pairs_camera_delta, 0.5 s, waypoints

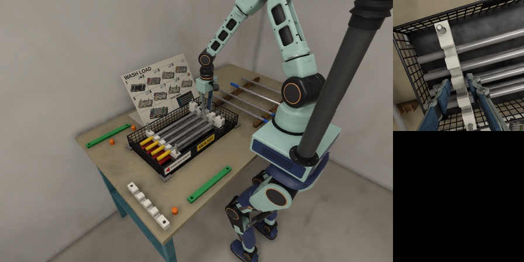R 51 -117 1139, 1 76 65, -71 47 -53, 38. Base. Camera 752, -1 -76 -65

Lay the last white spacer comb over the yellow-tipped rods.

position x=-21 y=-13 z=-77 rotation rx=+0.0 ry=-0.4 rz=-0.2 grip=+4 | base forward=+0 left=+0 turn_left=+0.0
